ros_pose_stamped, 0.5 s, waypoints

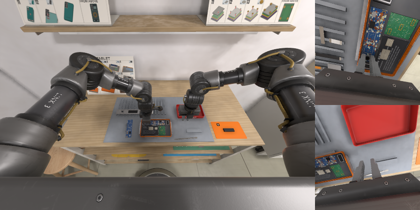R 468 -178 83, 0 0 -100, 1 -100 0, 19. L 479 65 24, 0 0 -100, -100 0 0, 13. Base. Head 0 52. Camera 125 0 668, 61 0 -79, 0 -100 0
right_pose: {position: {x: 0.4685, y: -0.1784, z: 0.0834}, orientation: {x: 1.000, y: 0.003, z: 0.002, w: 0.002}}
right_gripper: {position: 0.0194}
left_pose: {position: {x: 0.4789, y: 0.0648, z: 0.0241}, orientation: {x: -0.708, y: 0.707, z: -0.001, w: 0.003}}
left_gripper: {position: 0.0135}
base: {forward: 0.0000, left: 0.0000, turn_left: 0.000}
head: {pan: 0.000, tilt: 0.908}

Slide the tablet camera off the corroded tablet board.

right_pose: {position: {x: 0.4685, y: -0.1788, z: 0.0832}, orientation: {x: 1.000, y: 0.003, z: 0.002, w: 0.002}}
left_pose: {position: {x: 0.4667, y: 0.0673, z: 0.0337}, orientation: {x: -0.708, y: 0.707, z: -0.003, w: 0.000}}
left_gripper: {position: 0.0107}
head: {pan: -0.007, tilt: 0.904}
